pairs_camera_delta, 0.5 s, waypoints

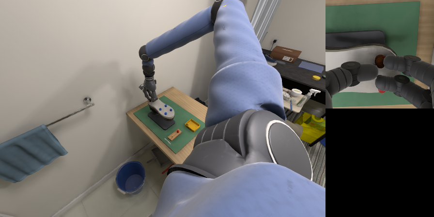R -88 -71 1038, 0 71 70, -59 -57 58, 1, tips 0 -14 159, 15 14 161, -15 5 157. Base. Head -50 44. Camera 848, 0 -72 -70

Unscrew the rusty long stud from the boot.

position x=-7 y=-2 z=+3 rotation rx=-0.4 ry=-39.4 rz=-38.5 grip=-1 thumb thumb_x=+0 thumb_y=+9 thumb_z=-5 index index_x=+0 index_y=-11 index_z=-5 middle middle_x=+0 middle_y=-1 middle_z=+0 | base forward=+0 left=+0 turn_left=+0.0
